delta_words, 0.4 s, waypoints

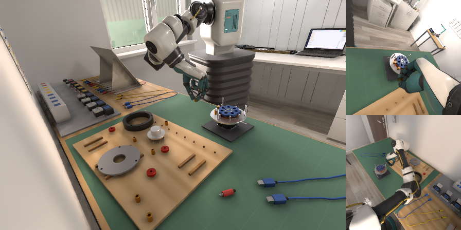R 58 248 581, 0 100 0, 100 0 -7, 3, tips 15 38 124, 24 57 126, 6 55 125, -10 42 59, -22 40 53. Base. Camera 387, -4 48 88, 100 9 0

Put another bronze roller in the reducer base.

R right 101 up 3 away 30 ccw 3 close 3t501504499i499496499m500499499r500499501l500500500 B500500500
